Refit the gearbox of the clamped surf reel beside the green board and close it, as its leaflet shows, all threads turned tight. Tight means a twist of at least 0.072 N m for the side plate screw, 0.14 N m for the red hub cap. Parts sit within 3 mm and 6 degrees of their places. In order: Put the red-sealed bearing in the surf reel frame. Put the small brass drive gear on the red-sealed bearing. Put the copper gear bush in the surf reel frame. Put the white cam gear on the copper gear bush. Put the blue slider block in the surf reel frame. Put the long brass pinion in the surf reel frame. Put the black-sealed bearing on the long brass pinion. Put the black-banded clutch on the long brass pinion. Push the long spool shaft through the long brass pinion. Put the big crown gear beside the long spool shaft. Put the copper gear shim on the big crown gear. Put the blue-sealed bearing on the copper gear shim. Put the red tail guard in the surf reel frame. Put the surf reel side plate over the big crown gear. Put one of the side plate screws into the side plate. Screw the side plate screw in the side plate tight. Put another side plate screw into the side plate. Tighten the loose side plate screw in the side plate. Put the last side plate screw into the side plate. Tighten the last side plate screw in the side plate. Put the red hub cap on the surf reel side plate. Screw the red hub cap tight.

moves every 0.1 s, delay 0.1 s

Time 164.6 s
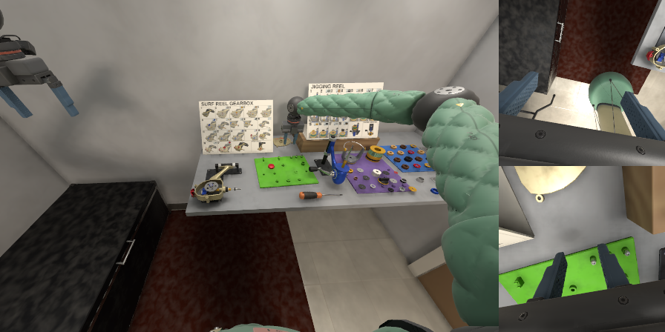C542 R560641457500600500600500502042e625551357 L368554360500600500600500506110e309535257 E496541

R494515548
R494515542
R495517538
R494516530
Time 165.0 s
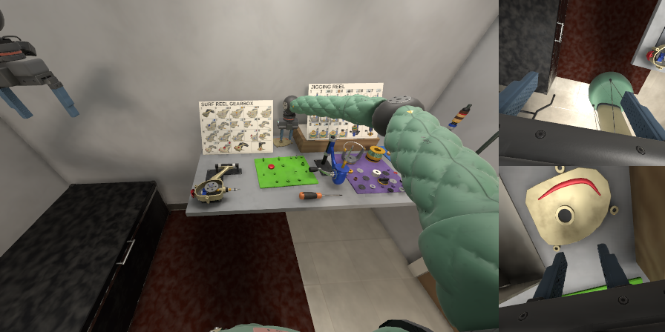C542 R558647476500600500600500502042e606560366 L368555360500600500600500506110e309535256 E496541

R494515521
R497511512
hold
R501502501
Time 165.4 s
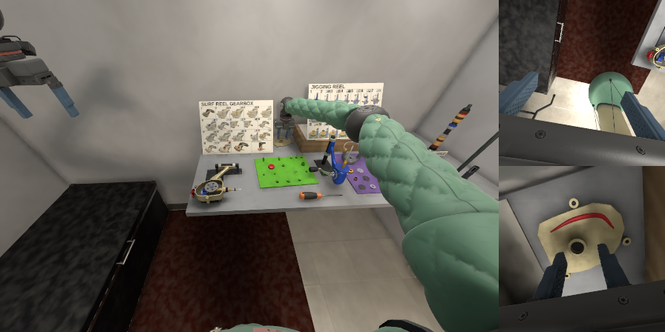C542 R556652485500600500600500502042e592568369 L368555359500600500600500506110e309535256 E496541

hold
R499503501
R497507502
R495512503
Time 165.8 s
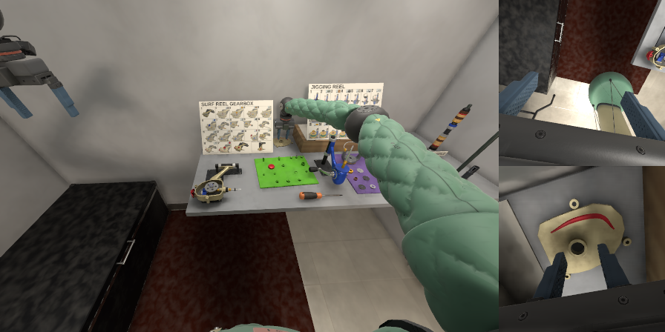C542 R556652485500600500600500502042e592567369 L368554359500600500600500506110e309535256 E496541

R496515502
R499514501
R501509501
hold
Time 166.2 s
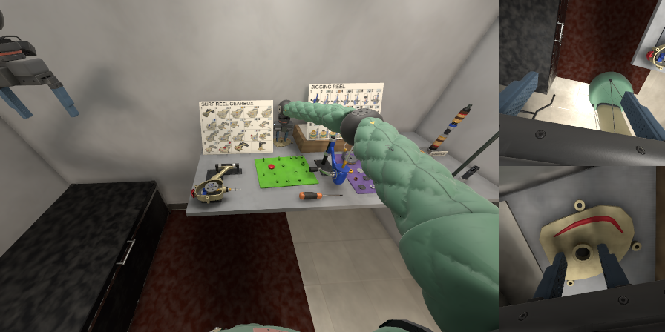C542 R554656485500600500600500501042e590570370 L368555359500600500600500506110e309535256 E496541

hold
R500503501499500500460
R501503501499500500460
R501503502500500500460
